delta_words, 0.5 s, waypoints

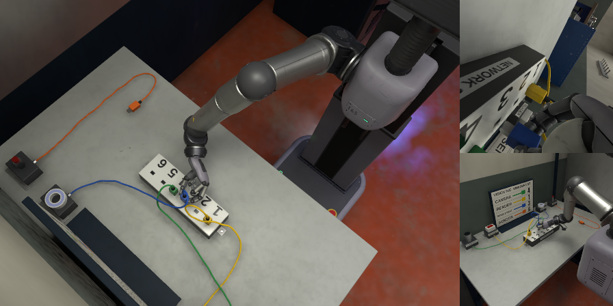R -59 1188 366, -58 43 -70, 77 0 -64, 17, tips 14 23 104, 20 53 105, 5 52 105, -8 36 47. Base. Camera 1281, 5 92 39, 100 -6 0

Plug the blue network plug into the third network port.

R down 12 near 2 tipaway 1 close 14t501518495i498490497m500492497r500499500 B500500500
